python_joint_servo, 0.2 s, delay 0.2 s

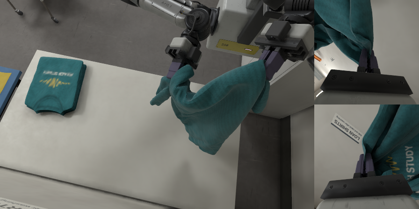R joints 151 54 -113 118 61 -77 28, 508 -296 616, 94 -23 -27, -4 69 -72, 3. L joints 124 -3 -55 64 57 -88 -1, 528 -105 761, 86 -33 -39, 51 56 66, 4. Torso joints 305. Base. Camera 794 -305 1138, -34 -4 -94, -21 98 3
right.servo_j([2.633, 0.947, -1.976, 2.062, 1.065, -1.350, 0.486])
right.gripper.move(0.003)
left.servo_j([2.169, -0.050, -0.964, 1.118, 0.992, -1.535, -0.024])
left.gripper.move(0.004)
torso.move(0.305)
base.move(0.000, 0.000, 0.000)

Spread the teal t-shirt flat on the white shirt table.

right.servo_j([2.620, 0.949, -1.915, 1.917, 1.191, -1.256, 0.031])
right.gripper.move(0.000)
left.servo_j([2.165, 0.040, -1.025, 1.207, 1.011, -1.621, -0.211])
left.gripper.move(0.000)
torso.move(0.306)
